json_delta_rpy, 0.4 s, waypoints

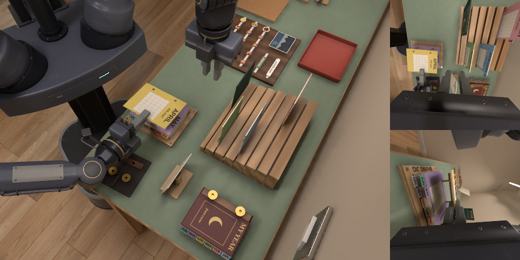R 350 98 894, -40 90 -14, -6 13 99, 2. L 456 247 1090, 0 0 -100, 91 41 0, 18. Base. Camera 827 -42 1654, -41 26 -87, 56 83 -1

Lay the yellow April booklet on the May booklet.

{"right": {"position": {"x": -3.5, "y": 11.1, "z": -3.1}, "rotation": {"roll": 0.1, "pitch": -0.1, "yaw": 0.0}, "grip": 0.00}, "left": {"position": {"x": 26.7, "y": 16.3, "z": -35.9}, "rotation": {"roll": -0.4, "pitch": 1.1, "yaw": 0.0}}}
